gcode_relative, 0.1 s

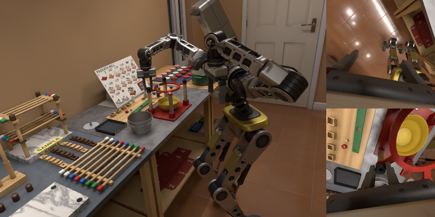R 408 -285 189, 0 -1 -100, -98 22 0, 26. L 239 299 326, 0 0 -100, -8 -100 0, 110. Base. Camera 630 1125 709, -19 -89 -43, -96 25 -10

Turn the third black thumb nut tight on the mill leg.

T1 G91 G1 X0.0 Y0.0 Z0.0 A-0.1 B-0.2 C-0.4 S12.2
